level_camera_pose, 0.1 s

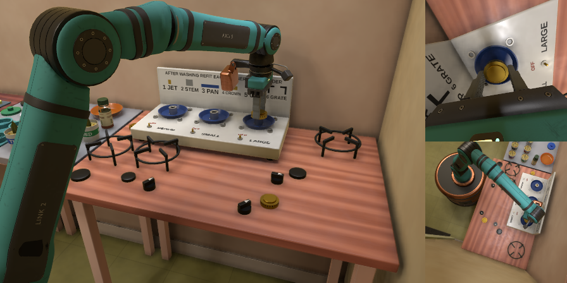R 137 427 975, 0 100 0, -40 0 -92, 50. Camera 522, -1 48 88, 100 2 0
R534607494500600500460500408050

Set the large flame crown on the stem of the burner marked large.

R534608494500600500460500408040
